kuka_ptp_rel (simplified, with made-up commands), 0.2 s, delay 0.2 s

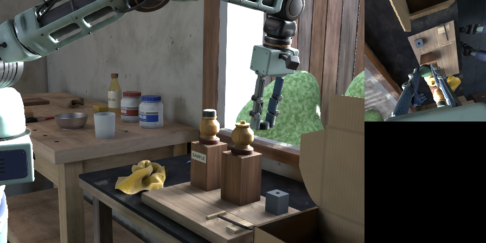R joints 35 61 57 59 144 -80 90, 652 -59 1057, -2 20 -98, -99 -16 -1, 36. Torso joints 427. Base. Camera 37 -978 1260, 39 90 -19, 92 -39 1

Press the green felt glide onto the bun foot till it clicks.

PTP_REL {A1 -0.14, A2 -1.41, A3 0.39, A4 3.22, A5 0.57, A6 1.57, A7 2.35}
GRIP(24.1)
